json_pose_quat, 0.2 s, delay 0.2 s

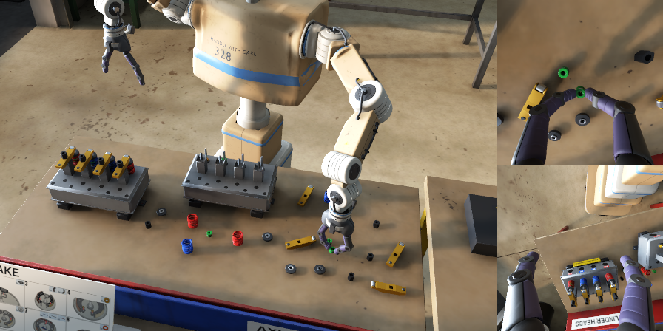R 324 -305 299, 0 0 -100, 0 100 0, 126, tips 0 -74 146, 0 74 147. L 440 491 29, 0 0 -100, 14 99 0, 11, tips 0 15 145, 0 -13 145. Base. Camera 1304 674 1142, -65 -34 -68, -47 88 1
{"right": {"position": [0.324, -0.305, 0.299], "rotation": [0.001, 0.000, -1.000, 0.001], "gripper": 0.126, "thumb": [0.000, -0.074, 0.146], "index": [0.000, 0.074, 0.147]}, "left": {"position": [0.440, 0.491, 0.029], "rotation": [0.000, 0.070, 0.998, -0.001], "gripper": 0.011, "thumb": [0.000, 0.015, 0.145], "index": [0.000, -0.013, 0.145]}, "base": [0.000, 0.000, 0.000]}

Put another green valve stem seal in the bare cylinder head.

{"right": {"rotation": [0.002, 0.000, -1.000, 0.000]}, "left": {"position": [0.437, 0.480, 0.057], "gripper": 0.000, "thumb": [0.000, 0.009, 0.143], "index": [0.000, -0.005, 0.142]}}
